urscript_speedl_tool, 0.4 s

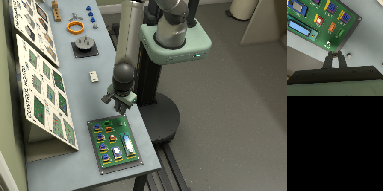R 21 1015 777, 1 100 0, -81 0 58, 16. Base. Camera 1087, 9 76 65, 99 -11 0

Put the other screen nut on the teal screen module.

speedl(in_tool([0.122, -0.135, 0.010, -0.01, 0.01, -0.95]), a=5)
rq_move(255)
set_base([0.000, 0.000, 0.000])
